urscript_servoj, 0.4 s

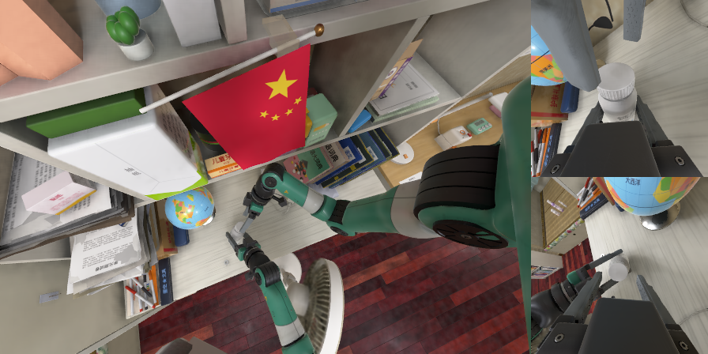R joints 8 0 107 -145 95 168, 324 -104 144, 23 55 -80, 26 -83 -50, 64. L joints -44 1 76 -29 -33 -1, 354 -52 54, 69 -30 -66, -69 -53 -49, 51. Torso joints 402. Base. Camera 220 -52 818, 13 -34 -93, -93 -36 0
servoj([0.1414, 0.0082, 1.8664, -2.5220, 1.6655, 2.9317]) # right
rq_move(51) # right
servoj([-0.7680, 0.0089, 1.3291, -0.5135, -0.5759, -0.0232]) # left
rq_move(93) # left
set_torso([0.402])
set_base([0.000, 0.000, 0.0000])

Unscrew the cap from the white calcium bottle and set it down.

servoj([-0.7961, 0.0204, 1.3189, -0.5935, -0.6158, 0.0159]) # left
rq_move(124) # left
